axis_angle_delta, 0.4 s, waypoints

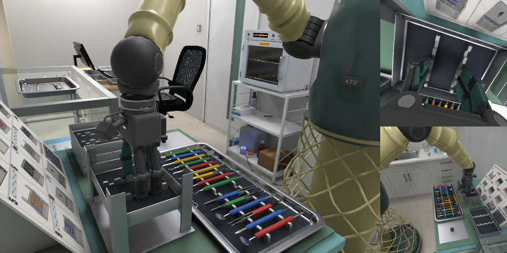R 862 -165 88, 0 0 -100, -21 -98 0, 66. Camera 1109 223 375, -66 -67 -35, -72 69 3

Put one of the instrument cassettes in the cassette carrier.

position: -0.1 0.0 -4.8; rotation: 0.10 -0.99 0.10 0.2; gripper: 5.8
